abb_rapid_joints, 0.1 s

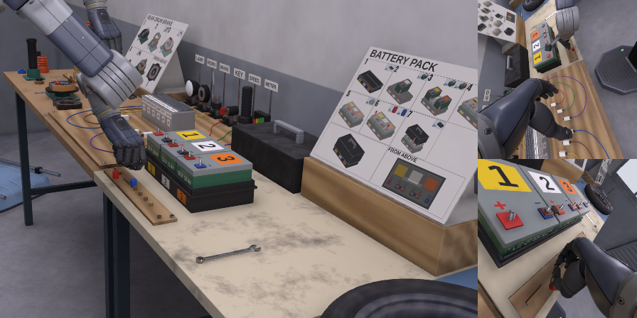R joints 11 42 -99 78 23 -105 145, 385 -77 33, 0 1 -100, 38 -93 -1, 0, tips 18 36 106, 19 57 107, 7 44 65, -10 41 58, -21 40 53. L joints 68 68 -80 99 85 -88 -47, 420 270 251, -7 25 -97, -25 93 26, 85, tips 15 3 124, 21 -97 125, 4 -97 125, -12 -98 122, -27 -94 107. Torso joints 684. Base. Camera -91 -1344 534, 50 80 -32, 86 -51 6
T_ROB_R: MoveAbsJ [11.3,42.4,-99.5,78.2,23.0,-105.3,145.5], vmax, fine, tool0;
T_ROB_R: g_MoveTo 0.0;
T_ROB_R: Set_thumb [17.5,36.0,105.8];
T_ROB_R: Set_index [18.6,56.6,107.3];
T_ROB_R: Set_middle [6.5,43.7,65.4];
T_ROB_R: Set_ring [-9.9,40.5,58.4];
T_ROB_R: Set_little [-21.2,40.1,52.7];
T_ROB_L: MoveAbsJ [68.1,67.9,-79.8,99.0,85.4,-87.8,-47.1], vmax, fine, tool0;
T_ROB_L: g_MoveTo 84.7;
T_ROB_L: Set_thumb [15.1,3.0,124.3];
T_ROB_L: Set_index [21.1,-96.5,125.3];
T_ROB_L: Set_middle [3.8,-97.0,125.3];
T_ROB_L: Set_ring [-12.5,-97.6,121.7];
T_ROB_L: Set_little [-27.4,-94.5,107.2];
Set_torso [684.4];
Set_base [0.0,0.0,0.0];

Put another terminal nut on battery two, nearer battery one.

T_ROB_R: MoveAbsJ [11.8,42.6,-100.3,79.1,22.7,-105.3,144.9], vmax, fine, tool0;
T_ROB_R: Set_thumb [17.8,38.6,104.6];
T_ROB_R: Set_index [19.1,54.3,106.1];
T_ROB_R: Set_middle [6.5,43.7,65.6];
T_ROB_R: Set_ring [-10.3,41.9,57.3];
T_ROB_R: Set_little [-21.1,40.7,52.0];
T_ROB_L: g_MoveTo 85.2;
T_ROB_L: Set_thumb [15.2,3.4,123.6];
T_ROB_L: Set_index [21.2,-96.7,125.2];
T_ROB_L: Set_middle [3.7,-97.0,125.0];
T_ROB_L: Set_ring [-12.4,-97.7,121.6];
T_ROB_L: Set_little [-28.2,-97.4,105.8];
Set_base [0.0,-0.2,0.0];
